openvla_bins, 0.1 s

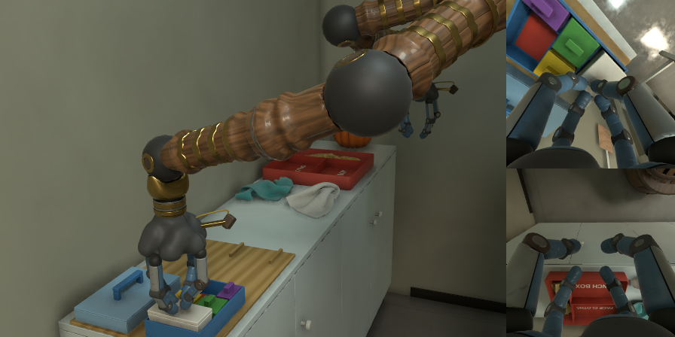R 544 -124 1850, 4 95 29, -94 13 -31, 51, tips 0 -35 179, 35 0 179, 0 35 179, -35 0 179. L -142 251 1061, 4 95 30, 89 10 -44, 7, tips 0 14 178, 21 0 178, 0 -13 179, -21 1 178. Base. Camera 1391, -4 -96 -29

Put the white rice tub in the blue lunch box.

128 128 128 128 128 128 66 128 128 128 128 128 128 128 128 128 128 128 128 128 130 129 128 128 128 0 128 128 128 128 128 128 128 128 128 128 128 128 128 128 128
